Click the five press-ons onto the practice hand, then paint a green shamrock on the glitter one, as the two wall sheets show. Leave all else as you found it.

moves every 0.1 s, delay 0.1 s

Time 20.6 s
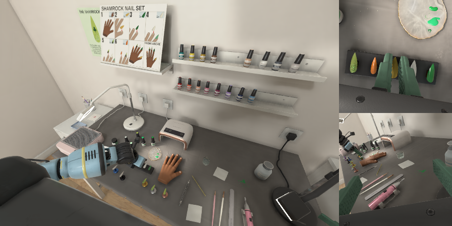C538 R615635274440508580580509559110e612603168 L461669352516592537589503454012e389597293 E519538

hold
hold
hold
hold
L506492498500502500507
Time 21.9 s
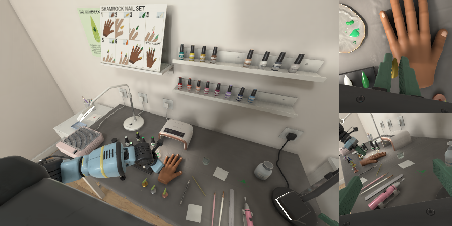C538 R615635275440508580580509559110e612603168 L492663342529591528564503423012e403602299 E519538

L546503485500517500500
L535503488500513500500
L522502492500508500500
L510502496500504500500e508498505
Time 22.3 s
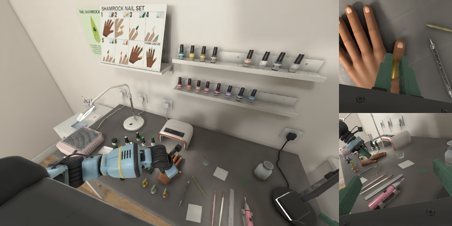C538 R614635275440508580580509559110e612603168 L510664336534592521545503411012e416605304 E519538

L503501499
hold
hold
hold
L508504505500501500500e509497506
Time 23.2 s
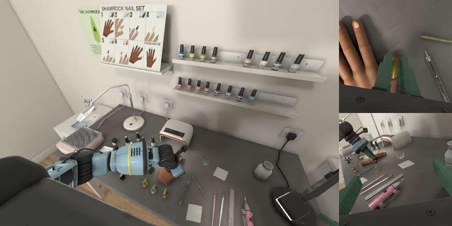C538 R615635275440508580580509559110e612603168 L517668339535592519542503409012e424603308 E519538

L503506502e505496505
L501505500
L500503501
L500502500
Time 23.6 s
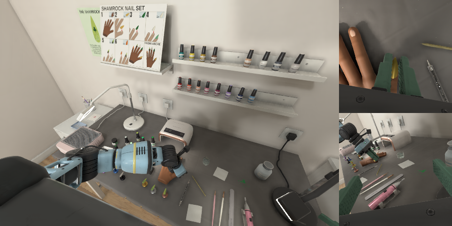C538 R614635274440508580580509559110e612603168 L519671340535592519542503409012e427602310 E519538

hold
hold
L500500500
hold
hold
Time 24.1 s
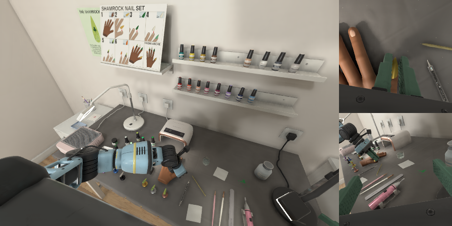C538 R615635274440508580580509559110e612603168 L519671340535592519542503409011e427602310 E519538

hold
L500500500500500500515
L500500500500500500507
hold
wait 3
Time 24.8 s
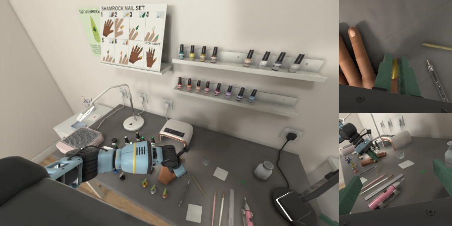C538 R614635274440508580580509559110e612603168 L519671340535592519542503409014e427602310 E519538

hold
hold
L499497500
L495490500500498500500
L487482501500495500505
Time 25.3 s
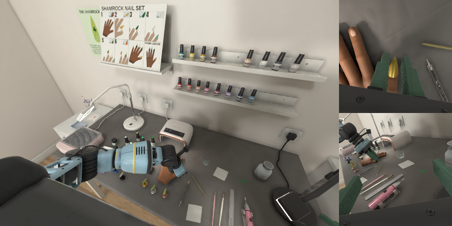C538 R614635274440508580580509559110e612603168 L518670340535592519542503409018e427602310 E519538

L476479501500490499500
L466482501500486499497
L462490501500483498500
L462496501501482498500
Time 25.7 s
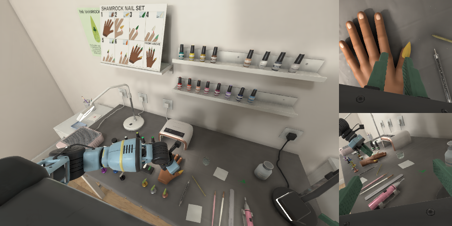C538 R615635274440508580580509559110e612603168 L507662340533591525556503417023e417599310 E519538

L461499501501482499507
L461500502501482499500
L460501502500482498500
L460501501500482498500
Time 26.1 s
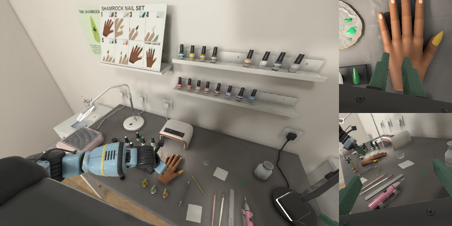C538 R614635274440508580580509559110e612603168 L490661341527590534577502436020e403598304 E519538

L462501501501483499500
L467503500501485499500
L475503500500489499500
L484503500500494499500
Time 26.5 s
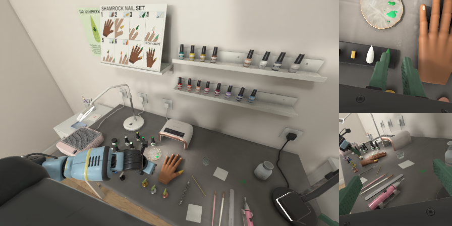C538 R615635274440508580580509559110e612603168 L475662341520589541590500456020e393596298 E519538

L493501501500497500500
hold
hold
hold
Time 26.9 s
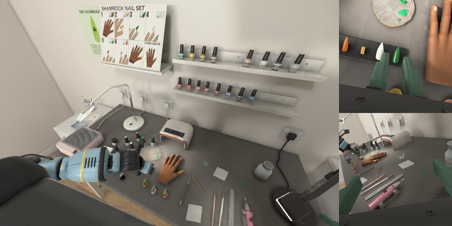C538 R614635274440508580580509559110e612603168 L472662341518589541592500460020e390595296 E519538

L503506504500501500503
L505512508
L506513508500500500495
L505511507
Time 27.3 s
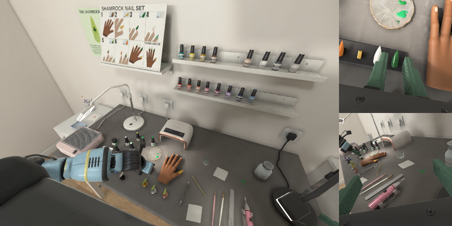C538 R614635274440508580580509559110e612603168 L473665344518589541591500459023e392596297 E519538

L503509505
L501507503
L501504501
hold
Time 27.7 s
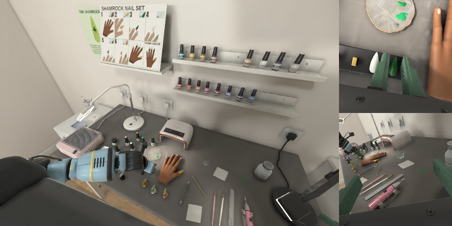C538 R614635274440508580580509559110e612603168 L475669345518589541591500459018e395598297 E519538

hold
hold
L499500500501502501500
L499500500501504502500
L500500500500504502500
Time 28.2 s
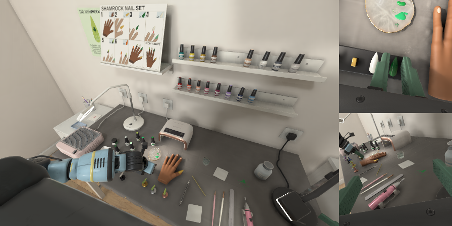C538 R615635274440508580580509559110e612603168 L474669345518589542590502457018e395598297 E519538

hold
hold
L500500500500496498500
L500500500499492496500
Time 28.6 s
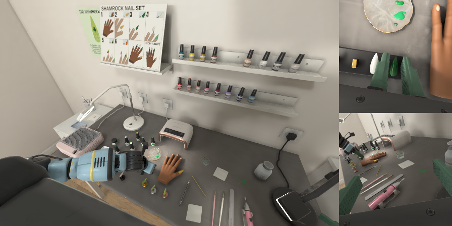C538 R614635274440508580580509559110e612603168 L474669345518589541590502456018e395598298 E519538

L500500500499494497500
hold
hold
hold
L500500500500500500491
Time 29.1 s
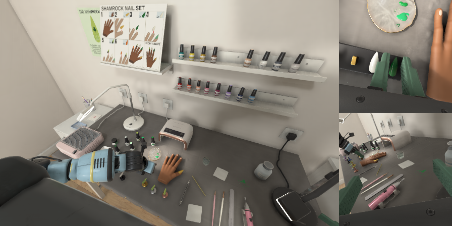C538 R614635274440508580580509559110e612603168 L474669345519589542592499462018e395598297 E519538

hold
hold
L500500500500500500497
hold
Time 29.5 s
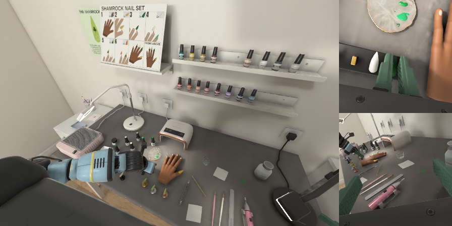C538 R614635274440508580580509559110e612603168 L475669345519589542592499462009e395598297 E519538

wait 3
L507492502
L515484504500501500500
L530484508500504500500
L544490511500506500500
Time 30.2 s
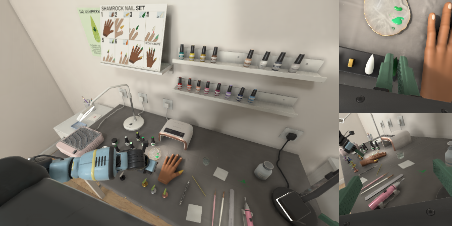C538 R615635274440508580580509559110e612603168 L478666346519589542592498461009e397598298 E519538

L553495513500507500500
L554499514500507500500
L552502513500507500500
L548503512500506500500
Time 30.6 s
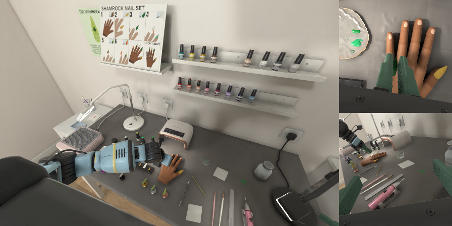C538 R614635274440508580580509559110e612603168 L498663352523589539588498453009e413602306 E519538

L537503509500505500500
L524503505500503500500
L511502503
hold
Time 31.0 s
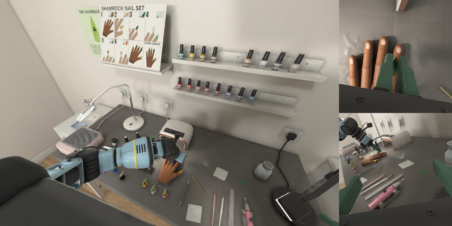C538 R614635274440508580580509559110e612603168 L515665356525589537584499446009e429603310 E519538

hold
hold
hold
L505505507
L509509514
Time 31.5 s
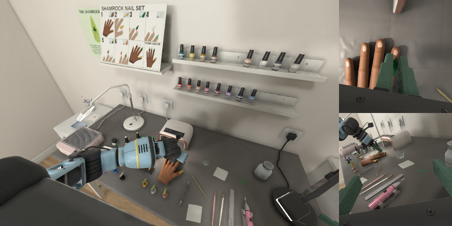C538 R614635274440508580580509559110e612603168 L516665356526589537584498446009e430603310 E519538

L510510514
L508509511
L505507506
L501505502
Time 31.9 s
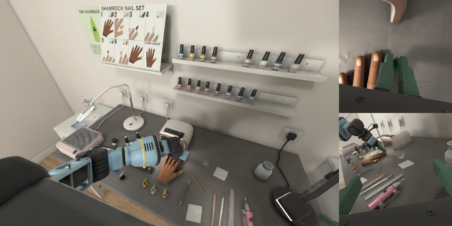C538 R614635274440508580580509559110e612603168 L519669361525589537584498446009e436603310 E519538

L500504500
L500503500
L500502500
hold
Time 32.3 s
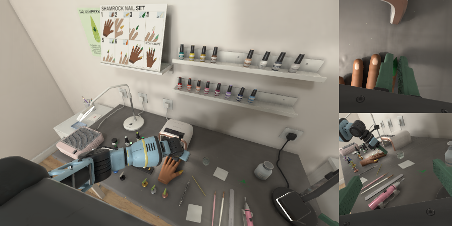C538 R615635274440508580580509559110e612603168 L520671362526589537584498446009e437603310 E519538

hold
L500500500
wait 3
L500500500500500500507
hold
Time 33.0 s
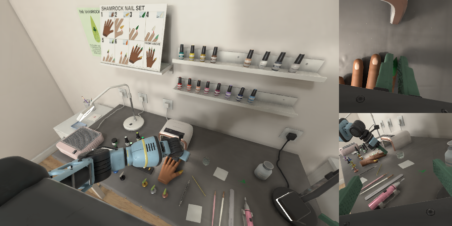C538 R614635274440508580580509559110e612603168 L520671362525589537584498446009e437603310 E519538

hold
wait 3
L499497500500500500506
L496490499
L489482497500499500500
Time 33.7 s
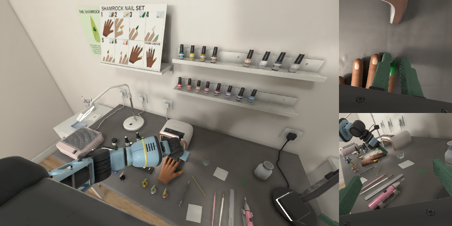C538 R614635274440508580580509559110e612603168 L519670362525589537584499446018e437603310 E519538

L477478492500498500500
L465481488500497500500
L456490485500497501500
L452497485500496501500
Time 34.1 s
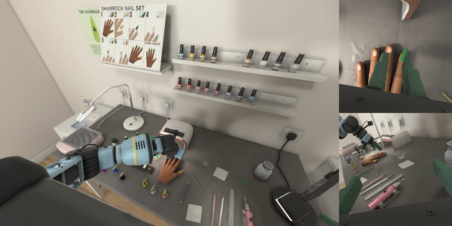C538 R615635274440508580580509559110e612603168 L510662359524589538586499448022e425601310 E519538

L450500484500496500500
L450500484500496500500
L450501484500496500500
L452501484500497500500
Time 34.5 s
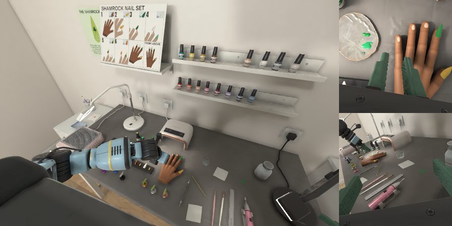C538 R615635274440508580580509559110e612603168 L489661352522589540589499454022e405598305 E519538

L455502485500497501500
L461503487500497501500
L472504491500497500500
L483503495
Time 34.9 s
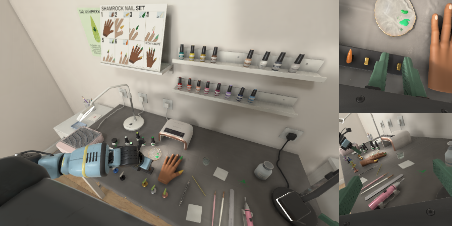C538 R615635274440508580580509559110e612603168 L470661345519589542591500458022e389592297 E519538

L493501498
hold
hold
L502507505500500500496
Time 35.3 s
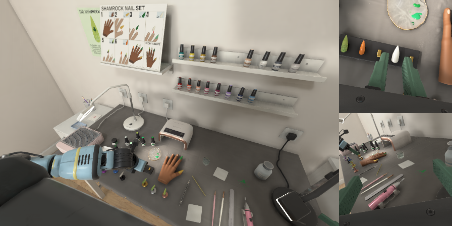C538 R614635274440508580580509559110e612603168 L465662344519589542591500459022e386590295 E519538

L505512509
L506513509
L504511507
L503509505
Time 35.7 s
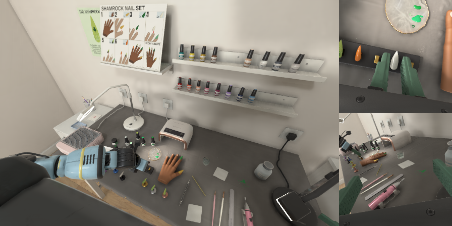C538 R614635274440508580580509559110e612603168 L467666347519589542591500459018e388593296 E519538

L501507503
L501504501
hold
hold
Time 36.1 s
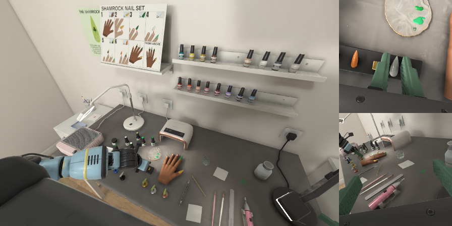C538 R614635274440508580580509559110e612603168 L467669348519589542591500459018e390594296 E519538

hold
L500500500499498500500
L500500500499497499500
hold
L499500500500499499500
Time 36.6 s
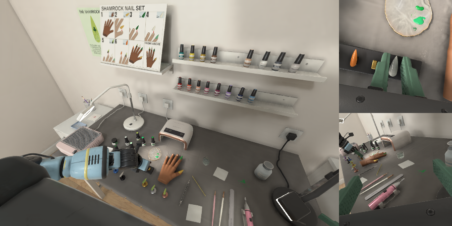C538 R614635274440508580580509559110e612603168 L468669348518589541592499461018e391595296 E519538

hold
L500500500
hold
L501500500500498499500
L500500500499496498500
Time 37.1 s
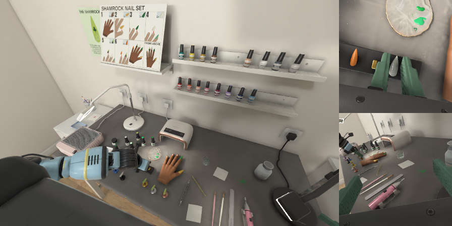C538 R614635274440508580580509559110e612603168 L467669348519589542593498462018e390595296 E519538

hold
L500500501500498500500
L500500501500499500500
L500500500
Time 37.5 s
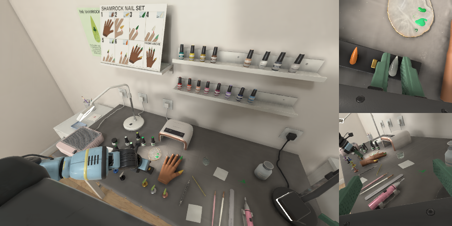C538 R615635274440508580580509559110e612603168 L467669348518589542594496466018e391595296 E519538

hold
L500500500501502501500
L500500500501504502500
hold
